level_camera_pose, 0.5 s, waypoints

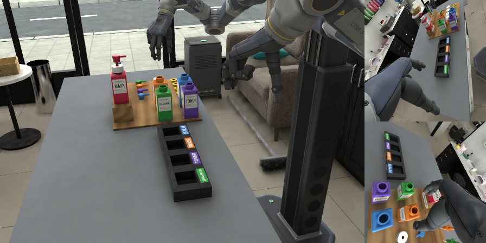R -85 389 1306, 0 100 0, -47 0 -88, 78, tips 15 0 124, 24 93 126, 6 93 125, -10 40 66, -22 39 60. L 135 276 655, 0 100 0, 70 0 -72, 96, tips 15 12 123, 23 -106 124, 6 -106 125, -10 -40 66, -21 -39 60. Base. Camera 627, -2 46 89, 100 3 0
R479597577500600500453500412078t500500500i500500500m500500500r500500500l500500500 L534569414500600500570500428096t500500500i500500500m500500500r500500500l500500500 B500500500

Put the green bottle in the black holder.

R478610557500600500512500401078m501500500l501500500 Li499500500l501500500
